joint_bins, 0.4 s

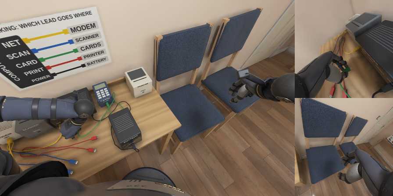R joints 112 74 -121 129 52 -61 84, 483 -294 258, 4 13 -99, 96 -27 0, 28, tips 15 25 125, 24 68 125, 6 69 125, -10 40 66, -21 39 59. L joints 65 68 -107 121 -123 100 12, 304 400 72, 11 8 -99, 60 -80 0, 7, tips 14 -36 123, 25 -58 125, 4 -58 125, -10 -43 56, -22 -42 51. Torso joints 743. Base. Head 9 54. Camera 122 11 684, 58 9 -81, 15 -99 0

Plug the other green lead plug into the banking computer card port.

128 128 128 128 128 128 128 76 128 128 128 128 128 128 128 128 128 128 128 128 128 128 128 128 128 128 128 128 128 128 0 128 128 128 128 128 128 128 128 128 128 128 128 128 128 128 128 128 128 128 128 128
